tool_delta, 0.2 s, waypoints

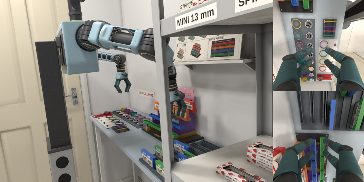R 174 291 1041, 13 99 7, -90 15 -41, 23, tips 18 -20 131, 19 19 131, -19 19 131, -19 -20 131. L -111 206 1498, 1 100 0, -91 1 -42, 32, tips 19 24 131, 19 -24 132, -19 -25 132, -19 24 131. Base. Camera 451, -1 14 99, 100 9 0

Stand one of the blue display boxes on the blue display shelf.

R549527531497500500499t500500500i500499500m500499500r500501500 L500500500500500500499t500500500i500500500m500500500r500500500 B499500500
